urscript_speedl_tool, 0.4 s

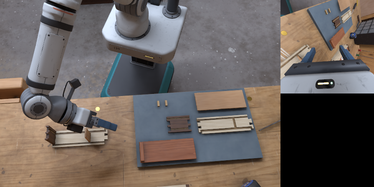R -116 732 215, 70 71 -7, 66 -68 -32, 83. Camera 869, 0 91 41, 100 0 0

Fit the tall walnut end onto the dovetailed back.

speedl(in_tool([0.044, 0.055, 0.116, -0.03, 0.02, -1.22]), a=5)
rq_move(63)
